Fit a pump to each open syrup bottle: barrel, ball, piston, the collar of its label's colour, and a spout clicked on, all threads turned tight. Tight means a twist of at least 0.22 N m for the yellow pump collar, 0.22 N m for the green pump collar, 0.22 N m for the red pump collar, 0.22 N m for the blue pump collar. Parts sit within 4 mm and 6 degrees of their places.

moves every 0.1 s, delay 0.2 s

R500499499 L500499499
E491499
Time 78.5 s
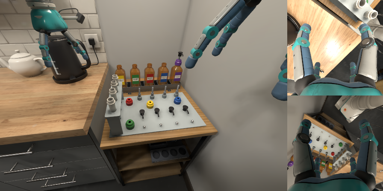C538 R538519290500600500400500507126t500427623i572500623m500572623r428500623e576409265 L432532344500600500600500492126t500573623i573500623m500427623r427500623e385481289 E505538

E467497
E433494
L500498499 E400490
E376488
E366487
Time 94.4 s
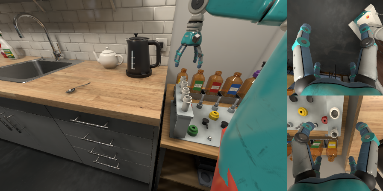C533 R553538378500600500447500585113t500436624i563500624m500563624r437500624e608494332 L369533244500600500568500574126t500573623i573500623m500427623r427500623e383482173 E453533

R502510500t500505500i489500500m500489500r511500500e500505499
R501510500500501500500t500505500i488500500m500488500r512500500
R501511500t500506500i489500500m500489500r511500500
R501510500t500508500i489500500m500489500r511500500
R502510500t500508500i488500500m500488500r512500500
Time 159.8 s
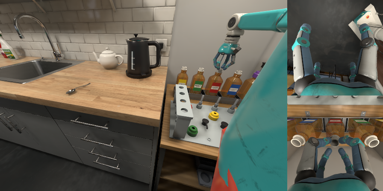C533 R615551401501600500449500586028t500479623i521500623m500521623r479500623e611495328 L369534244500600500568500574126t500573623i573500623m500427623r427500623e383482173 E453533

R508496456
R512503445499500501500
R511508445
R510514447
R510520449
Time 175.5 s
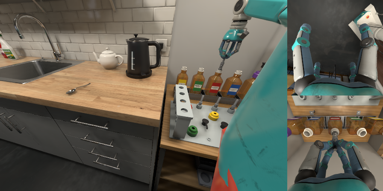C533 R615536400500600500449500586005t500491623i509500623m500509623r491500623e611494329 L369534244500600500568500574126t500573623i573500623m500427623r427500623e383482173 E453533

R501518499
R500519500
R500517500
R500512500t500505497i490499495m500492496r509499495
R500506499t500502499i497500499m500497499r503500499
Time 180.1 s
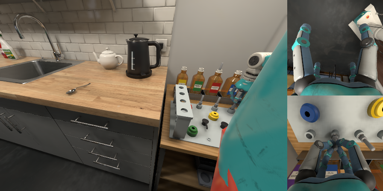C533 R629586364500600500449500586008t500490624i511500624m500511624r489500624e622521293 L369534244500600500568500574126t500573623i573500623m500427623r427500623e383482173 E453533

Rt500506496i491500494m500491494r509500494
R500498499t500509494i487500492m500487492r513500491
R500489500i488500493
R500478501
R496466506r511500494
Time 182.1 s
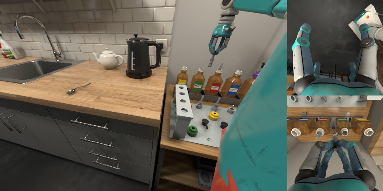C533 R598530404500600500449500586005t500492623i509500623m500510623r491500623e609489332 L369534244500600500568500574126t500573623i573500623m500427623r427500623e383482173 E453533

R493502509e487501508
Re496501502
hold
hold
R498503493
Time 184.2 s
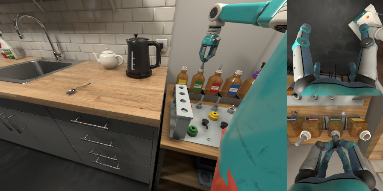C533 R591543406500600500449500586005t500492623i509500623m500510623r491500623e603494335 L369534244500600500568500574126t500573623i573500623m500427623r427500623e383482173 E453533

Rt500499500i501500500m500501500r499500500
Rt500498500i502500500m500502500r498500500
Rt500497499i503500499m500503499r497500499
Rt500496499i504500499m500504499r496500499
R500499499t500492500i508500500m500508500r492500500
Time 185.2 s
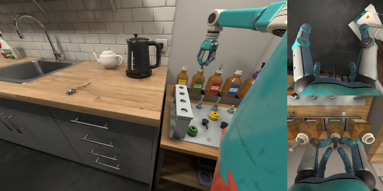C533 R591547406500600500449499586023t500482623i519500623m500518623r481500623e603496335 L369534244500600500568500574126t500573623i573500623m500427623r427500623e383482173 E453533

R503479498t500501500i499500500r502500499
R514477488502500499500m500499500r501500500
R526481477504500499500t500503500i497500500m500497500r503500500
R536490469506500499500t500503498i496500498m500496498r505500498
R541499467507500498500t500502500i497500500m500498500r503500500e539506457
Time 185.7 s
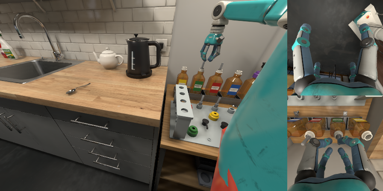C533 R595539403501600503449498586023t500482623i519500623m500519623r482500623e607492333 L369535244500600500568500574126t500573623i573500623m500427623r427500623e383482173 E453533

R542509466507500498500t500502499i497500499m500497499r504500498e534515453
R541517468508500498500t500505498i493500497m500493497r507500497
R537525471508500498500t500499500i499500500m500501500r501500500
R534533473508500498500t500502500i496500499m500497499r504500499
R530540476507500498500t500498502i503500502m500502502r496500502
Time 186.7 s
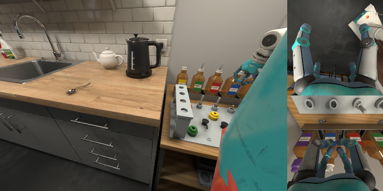C533 R632565375508595530448478583015t500486623i513500623m500514622r487500622e631508289 L369534244500600500568500574126t500573623i573500623m500427623r427500623e383482174 E453533

R519548496505500498500
R515546503504500499500
R509536507
R505524507
R502511505
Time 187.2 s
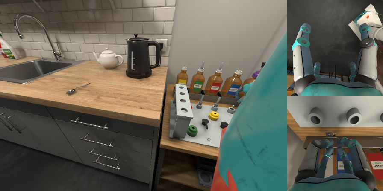C533 R642591371509592539448471580016t500485623i515500623m500515623r486500623e626520282 L369534244500600500568500574126t500573623i573500623m500427623r427500623e383482173 E453533

hold
hold
hold
R500504502502500499500
R500509503503500499500
R500512504502500499500
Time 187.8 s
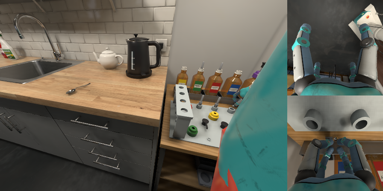C533 R643595373510592539448471580016t500485623i515500623m500515623r486500623e623523286 L369534244500600500568500574126t500573623i573500623m500427623r427500623e383482173 E453533

R501511504502500499500
R501509504
R501507503
R501505503
R501503502
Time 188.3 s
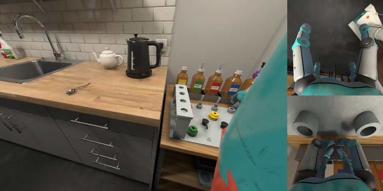C533 R643601375511590542447469579016t500485623i515500623m500515623r486500623e620526288 L369534244500600500568500574126t500573623i573500623m500427623r427500623e383482173 E453533

R500501501
hold
hold
Rt500504500i496500500m500496500r504500500
Rt500505500i495500500m500495500
Rt500505500i495500500m500495500r505500500
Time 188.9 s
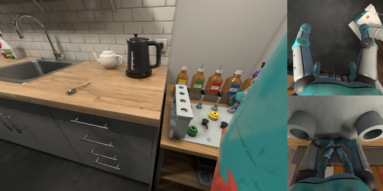C533 R643603376511590543447469579016t500485623i515500623m500514623r486500623e619527290 L369534244500600500568500574126t500573623i573500623m500427623r427500623e383482173 E453533

Rt500505500i494500500m500494500r505500500
Rt500505500i494500500m500499500r500500499
Rt500501500i494500500m500500499r499500500
Rt500503498i496500497m500493496r505500497
Rt500505496i493500495m500489494r509500496
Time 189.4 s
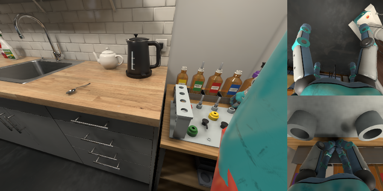C533 R643603376511590543447469579006t500492624i509500624m500511625r489500623e619527290 L369534244500600500568500574126t500573623i573500623m500427623r427500623e383482174 E453533

R501500500499500500500t500504497i496500496m500492496
R500499499494500502500t500503498m500494498r506500498
R500499497488500503500i495500498m500494498r506500498
R500500497485500504500i495500497m500493497r506500497
R501500498486501504500t500504499i494500497r507500497
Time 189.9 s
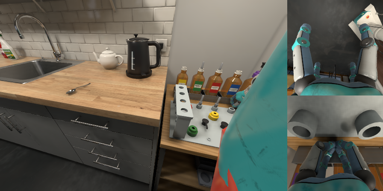C533 R643603376509592537447473581002t500493622i507500622m500508623r491500623e619526292 L369534244500600500568500574126t500573623i573500623m500427623r427500623e383482174 E453533

R500501498491500502500
R500501498496500501500t500504498
hold
hold
Rt500503498r506500497
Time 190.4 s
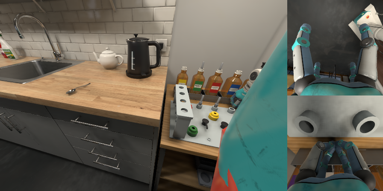C533 R643602375506597522449484584001t500493623i507500622m500508623r492500623e618522300 L369534244500600500568500574126t500573623i573500623m500427623r427500623e383482174 E453533

Rt500500499i498500498m500497498r503500498
Rt500496500i504500500m500503500r497500500
Rt500493501i508500501m500507501r493500501
Rt500493501m500507501r493500501
Rm500507501r494500501
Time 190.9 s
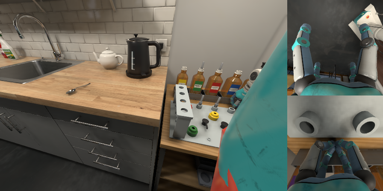C533 R643603375506597522449484584005t500491622i509500622m500509623r491500622e618522301 L369534244500600500568500574126t500573623i573500623m500427623r427500623e383482174 E453533

Rm500505500r497500500
Rm500502500r499500500
Rm500499500
Rm500499500
hold
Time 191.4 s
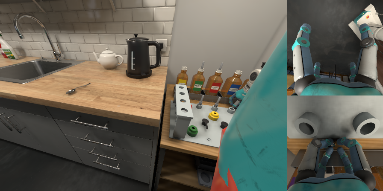C533 R643603375505597522449484584018t500485623i515500623m500517623r485500623e617523301 L369534244500600500568500574126t500573623i573500623m500427623r427500623e383482173 E453533

hold
R503499499499500500500
R505499499497500500500
R504500499
R503501500498500501500
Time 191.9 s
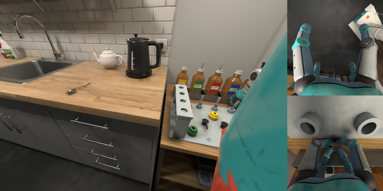C533 R644603374505598521449485585017t500485623i515500623m500516623r485500623e617522301 L369534244500600500568500574126t500573623i573500623m500427623r427500623e383482174 E453533

R502502499
hold
R500501499
hold
Ri501500500
hold
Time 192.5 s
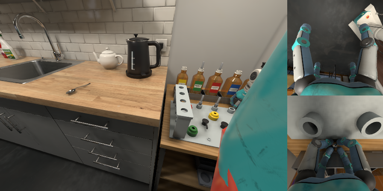C533 R644604374504598518449486585017t500485623i514500623m500516623r485500623e616522304 L369534244500600500568500574126t500573623i573500623m500427623r427500623e383482173 E453533

Rt500504500i496500500m500495500r504500500
Rt500505500r505500500
Rt500505500i496500500m500494500r505500500
Ri495500500m500498500
Rt500503498i496500498m500494497r505500497
Rt500506496i491500495m500489494r510500494
R501499500t500507496i490500494m500488493r511500494
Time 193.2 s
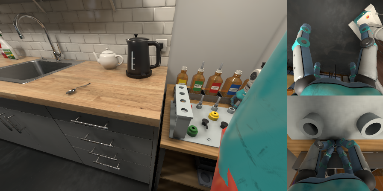C533 R644604374504598518449487585011t500489624i512500624m500513624r487500624e616522304 L369534244500600500568500574126t500573623i573500623m500427623r427500623e383482174 E453533

R500492498m500489494
R499485497t500506497i491500495
R499482496
R500483497
R500489498
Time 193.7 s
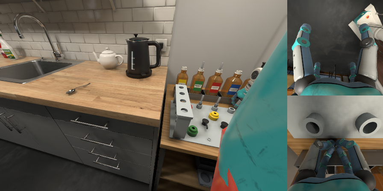C533 R644601373504598518449487585009t500489623i510500623m500511623r488500623e618521302 L369534244500600500568500574126t500573623i573500623m500427623r427500623e383482173 E453533

hold
hold
hold
hold
R499489498
R498476495
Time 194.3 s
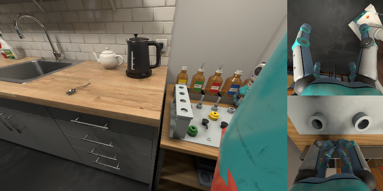C533 R644597373505598518449487585009t500489623i510500623m500511623r488500623e621519299 L369534244500600500568500574126t500573623i573500623m500427623r427500623e383482173 E453533

R498462492
R498452491
R498446494499500500500
R497445499497499501500
R497446509496499501500
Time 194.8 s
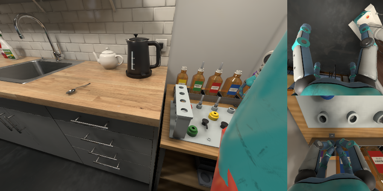C533 R643579370505598518449487585009t500489623i510500623m500511623r488500623e628513292 L369534244500600500568500574126t500573623i573500623m500427623r427500623e383482174 E453533

R498447518494500501500
R499450525493500502500
R498454530493500502500
R497465536493500502500
R497479538494500501500
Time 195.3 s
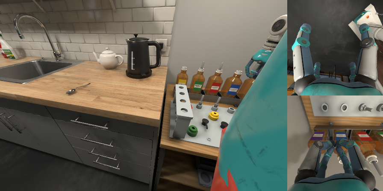C533 R642551378502600509449493586009t500489623i510500623m500511623r488500623e631498300 L369534244500600500568500574126t500573623i573500623m500427623r427500623e383482174 E453533

R498495533496501500500
R500507524498501500500
R500514512499500500500
R498516504
R499512500
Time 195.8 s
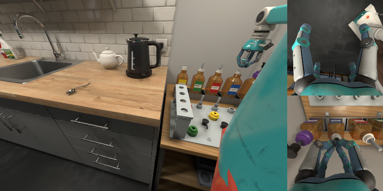C533 R640547394500600500449500586009t500489623i510500623m500511623r488500623e616490325 L369534244500600500568500574126t500573623i573500623m500427623r427500623e383482173 E453533

hold
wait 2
Rt500503499i495500498m500495498r505500498
Rt500499500i499500500m500499500r501500500
Rt500498500i502500500m500501500r499500500
Rt500497500i503500500m500503500r497500500
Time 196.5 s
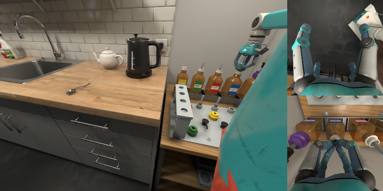C533 R639551394500600500449500586009t500489623i511500623m500512623r488500623e613492327 L369534244500600500568500574126t500573623i573500623m500427623r427500623e383482173 E453533

Rt500496499i504500499m500504499r496500499
Rt500493500i508500500m500508500r492500500
Rt500494500m500507500
Rm500505500
Rt500498500i503500500r498500500
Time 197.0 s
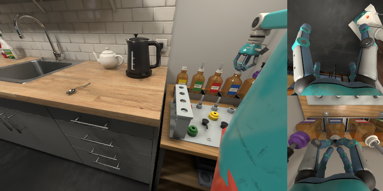C533 R639551394500600500449500586018t500484623i515500623m500516623r484500623e613492327 L369534244500600500568500574126t500573623i573500623m500427623r427500623e383482173 E453533

hold
R500494500
R499485499
R494484495t500502499i497500499m500496498r504500498
R484491487t500506498i492500497m500491497r509500497
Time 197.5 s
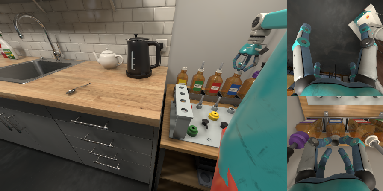C533 R639551394500600500449500586027t500480623i520500623m500521623r479500623e613492327 L369534244500600500568500574126t500573623i573500623m500427623r427500623e383482173 E453533

R475504480499500501500t500501499i498500499m500498499r502500499
R470516475t500503499i495500498m500495498r505500498
R467524474t500498502i503500502m500503502r496500502
R468529474m500503502r497500502
R469532475
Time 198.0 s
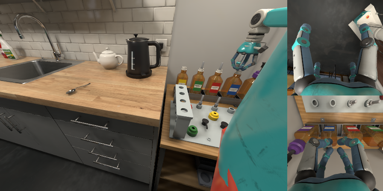C533 R630550387500600500449500586020t500483622i516500621m500516621r484500621e623495316 L369534244500600500568500574126t500573623i573500623m500427623r427500623e383482174 E453533

R470534476t500499500
R471535478
R473535479500500501500
R479531484
R489524490
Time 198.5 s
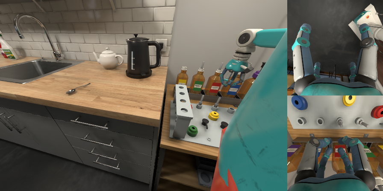C533 R613567374501600500449500586024t500481623i518500623m500518623r482500623e626506304 L369534244500600500568500574126t500573623i573500623m500427623r427500623e383482174 E453533

R496514496
R499505499
R500500500
hold
hold
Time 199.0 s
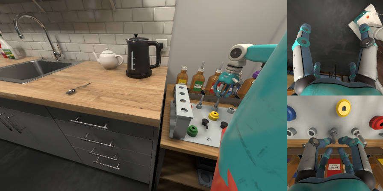C533 R607578369500600500449500586024t500481623i518500623m500518623r482500623e624512301 L369534244500600500568500574126t500573623i573500623m500427623r427500623e383482173 E453533

R502507500t500502499i497500499m500497499r503500499
R504514500t500505498i492500497m500492497r508500497
R503516499t500501500i498500499m500497499r503500499
R501513499t500503499i495500498m500494498r506500498
R501507500t500499502i503500502m500503502r497500502
Rt500501500i498500500m500498500r502500500
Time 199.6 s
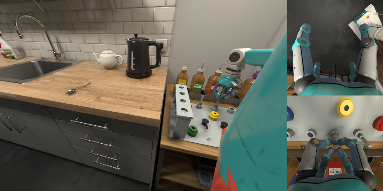C533 R608584369500600500449500586016t500484622i514500621m500514622r486500622e623514301 L369534244500600500568500574126t500573623i573500623m500427623r427500623e383482173 E453533

Rt500499501i503500502m500504502r496500502
R500499499t500503500i498500501m500498501r502500501
Rt500504501i497500501m500497501r503500501
Ri496500500m500495500r505500500
Rt500505500i495500500m500494500r506500500
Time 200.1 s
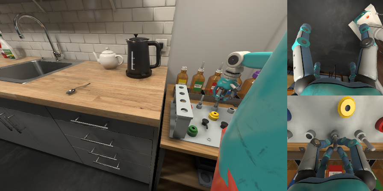C533 R608586369500600500449500586016t500485623i515500623m500514623r486500623e622515301 L369534244500600500568500574126t500573623i573500623m500427623r427500623e383482173 E453533

Rt500506500i495500500m500494500r506500500
Rt500506500i495500500m500494500r506500500
Rt500503498i496500497m500495497r505500497
Rt500506495i491500494m500490493r510500493
R500498500t500508494i487500492m500487491r513500491
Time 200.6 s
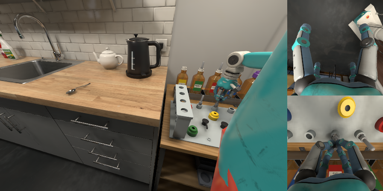C533 R608586369500600500449500586006t500490625i511500624m500510625r491500625e622515301 L369534244500600500568500574126t500573623i573500623m500427623r427500623e383482174 E453533

R500489500i488500493
R501477500500499500500r511500494
R505464504500496500500m500489494
R510455509500492500500i489500494
R515452515500487500500
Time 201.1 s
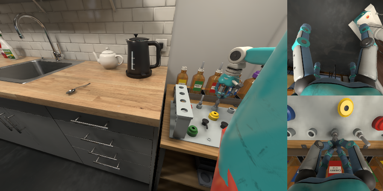C533 R608579370500600500448500585005t500490623i510500623m500509623r491500623e624513301 L369534244500600500568500574126t500573623i573500623m500427623r427500623e383482173 E453533

R519453519500483500500
R522454521500482500500
R522455522500482500500
R522455522500481500500
R522455522500481499500
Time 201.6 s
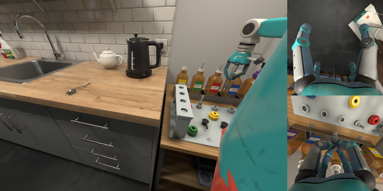C533 R618555379500600500427500568005t500490623i510500623m500509623r491500623e627499307 L369534244500600500568500574126t500573623i573500623m500427623r427500623e383482173 E453533

R523456523500481499500
R524460524501482500500
R525470524501483500500
R524481524500485499500
R521492519500489499500
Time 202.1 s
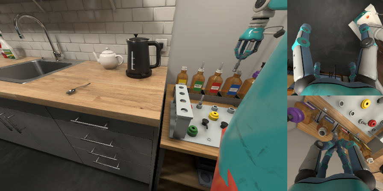C533 R630533392499600500408499539005t500490623i510500623m500509623r491500623e622485319 L369534244500600500568500574126t500573623i573500623m500427623r427500623e383482173 E453533

R516499513501493499500
R509502506
hold
hold
hold
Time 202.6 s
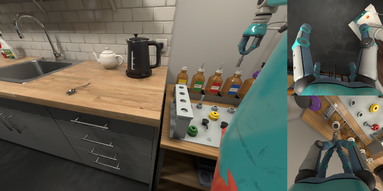C533 R637531399500600500403500525005t500490623i510500623m500509623r491500623e610480332 L369534244500600500568500574126t500573623i573500623m500427623r427500623e383482173 E453533

R503502494500499500500
R506506487
R506508486
R504508491
R501507496
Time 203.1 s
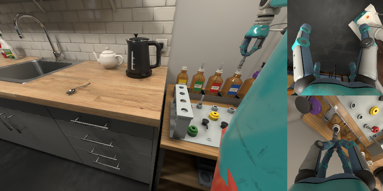C533 R639532396501600500403500525005t500490623i510500623m500509623r491500623e614481328 L369534244500600500568500574126t500573623i573500623m500427623r427500623e383482173 E453533

R500507499
hold
hold
R500499499
hold
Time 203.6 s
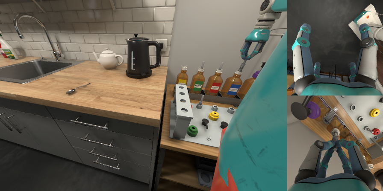C533 R639536394500600500403500525005t500490623i510500623m500509623r491500623e617483325 L369534244500600500568500574126t500573623i573500623m500427623r427500623e383482173 E453533

hold
R501505500
R501512500499500500500
R500517501
R500519501499501500500
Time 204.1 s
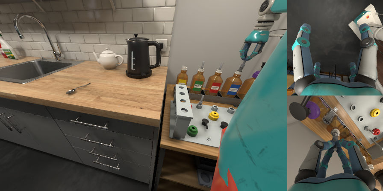C533 R639538394500600500403500525005t500490623i510500623m500509623r491500623e617483325 L369534244500600500568500574126t500573623i573500623m500427623r427500623e383482174 E453533

R501517500
R501512500t500506497i492500496m500491495r509500495
R500507500t500502499i497500499m500497499r503500499
R500502500t500499500i501500500m500501500r499500500
Rt500498500i502500500m500502500r498500500
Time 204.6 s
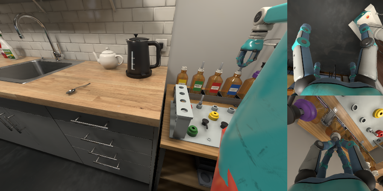C533 R639547395500600499403500525005t500490623i510500623m500509623r491500623e614488328 L369534244500600500568500574126t500573623i573500623m500427623r427500623e383482173 E453533

Rt500497500i503500500m500503500r497500500
Rt500496500i504500500m500504500r496500500
Rt500493500i507500500m500508500r492500500
hold
hold
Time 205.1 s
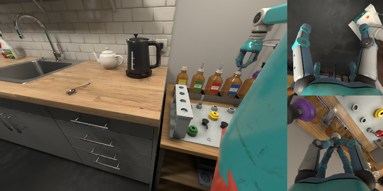C533 R639547395500600499403501525013t500486623i514500623m500513623r487500623e613488328 L369534244500600500568500574126t500573623i573500623m500427623r427500623e383482173 E453533

Rr497500500
R500497499
R500490499
R499482499
R492478496499503500500
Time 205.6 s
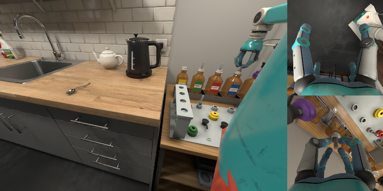C533 R639546394500600499403501525024t500481623i519500623m500519623r481500623e614488328 L369534244500600500568500574126t500573623i573500623m500427623r427500623e383482173 E453533

R482480492499506500500
R470491488500510500500e520496479
R462505485500514500500e518503477
R459517484500516501500
R460525484500517501500
